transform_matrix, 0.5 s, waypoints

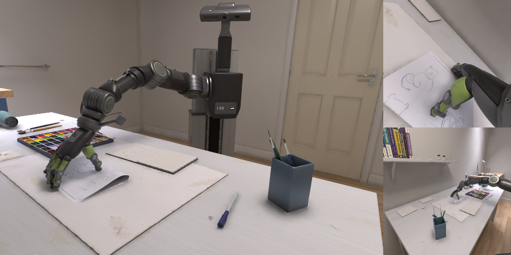R 546 -554 17, -9 9 -99, 66 -74 -13, 83, tips 18 -4 113, 25 115 100, 7 117 105, -11 117 100, -32 110 81. Camera 1197 -370 317, -95 18 -25, 18 98 2
matrix: 0.744 0.663 -0.088 0.546 0.669 -0.738 0.093 -0.554 -0.004 -0.128 -0.992 0.017; gripper: 0.083; thumb: 0.018 -0.004 0.113; index: 0.025 0.115 0.100; middle: 0.007 0.117 0.105; ring: -0.011 0.117 0.100; little: -0.032 0.110 0.081

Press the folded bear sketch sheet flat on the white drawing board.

matrix: 0.744 0.667 -0.042 0.545 0.669 -0.742 0.044 -0.553 -0.002 -0.060 -0.998 0.013; thumb: 0.018 -0.003 0.113; middle: 0.007 0.117 0.106
